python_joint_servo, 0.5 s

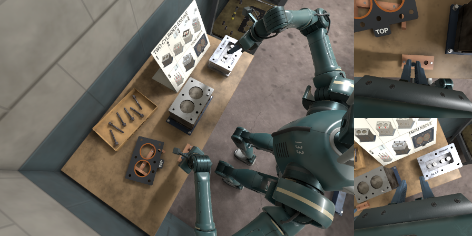R joints 106 53 -75 108 -94 103 64, 477 -246 286, 40 -7 -91, -18 -98 -1, 34. L joints 76 67 -81 125 -110 77 50, 431 251 62, 31 -6 -95, -16 -99 1, 11. Torso joints 297. Base. Camera 417 339 898, 17 -27 -95, -86 -52 -1
right.servo_j([1.852, 0.918, -1.308, 1.893, -1.636, 1.799, 1.119])
right.gripper.move(0.034)
left.servo_j([1.332, 1.162, -1.417, 2.173, -1.927, 1.350, 0.870])
left.gripper.move(0.011)
torso.move(0.297)
base.move(0.000, 0.000, 0.000)

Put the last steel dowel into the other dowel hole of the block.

right.servo_j([1.853, 0.918, -1.307, 1.892, -1.635, 1.800, 1.118])
left.servo_j([1.552, 0.894, -1.327, 2.056, -1.700, 1.550, 0.797])
left.gripper.move(0.000)
